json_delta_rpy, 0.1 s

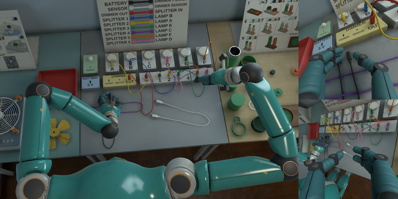R 438 -362 284, 34 47 -81, 17 -88 -45, 21, tips 0 -20 146, 12 19 147, -12 18 146. L 501 17 42, 84 3 -54, -21 -91 -37, 21, tips 0 19 146, 12 -18 147, -12 -19 147. Base. Camera -19 -120 1270, 37 -3 -93, -8 -100 0

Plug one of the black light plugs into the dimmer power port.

{"left": {"position": {"x": 1.2, "y": 0.0, "z": -5.6}, "rotation": {"roll": 0.0, "pitch": 0.1, "yaw": 1.8}, "grip": 0.15, "thumb": {"thumb_x": 0.0, "thumb_y": -2.0, "thumb_z": -0.5}, "index": {"index_x": 0.0, "index_y": 2.3, "index_z": -0.6}, "middle": {"middle_x": 0.0, "middle_y": 1.1, "middle_z": 0.0}}}
